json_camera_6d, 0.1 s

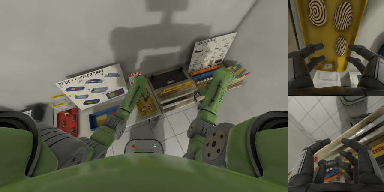R 399 21 742, 0 47 88, -97 -23 12, 26, tips 18 -21 146, 18 22 146, -18 17 145, -18 22 97. L -25 27 873, 0 47 88, -89 41 -21, 58, tips 19 37 137, 18 -37 137, -18 -37 137, -18 36 137. Base. Head 0 62. Camera 825, 0 -47 -88
{"right": {"position": [0.399, 0.021, 0.742], "rotation": [-0.262, 0.850, -0.456, -0.965, -0.233, 0.120], "gripper": 0.026, "thumb": [0.018, -0.021, 0.146], "index": [0.018, 0.022, 0.146], "middle": [-0.018, 0.017, 0.145], "ring": [-0.018, 0.022, 0.097]}, "left": {"position": [-0.025, 0.027, 0.873], "rotation": [0.459, 0.783, -0.420, -0.888, 0.407, -0.212], "gripper": 0.058, "thumb": [0.019, 0.037, 0.137], "index": [0.018, -0.037, 0.137], "middle": [-0.018, -0.037, 0.137], "ring": [-0.018, 0.036, 0.137]}, "base": [0.000, 0.000, 0.000], "head": [0.001, 1.079]}

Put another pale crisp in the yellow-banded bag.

{"right": {"position": [0.399, 0.021, 0.742], "rotation": [-0.262, 0.851, -0.455, -0.965, -0.233, 0.121], "gripper": 0.027, "thumb": [0.018, -0.020, 0.146], "index": [0.018, 0.021, 0.147], "middle": [-0.017, 0.016, 0.144], "ring": [-0.018, 0.022, 0.097]}, "left": {"position": [-0.025, 0.028, 0.875], "rotation": [0.467, 0.781, -0.415, -0.883, 0.436, -0.172], "gripper": 0.064, "thumb": [0.019, 0.041, 0.143], "index": [0.018, -0.042, 0.144], "middle": [-0.018, -0.043, 0.144], "ring": [-0.018, 0.042, 0.144]}, "base": [0.000, 0.000, 0.000], "head": [0.002, 1.079]}
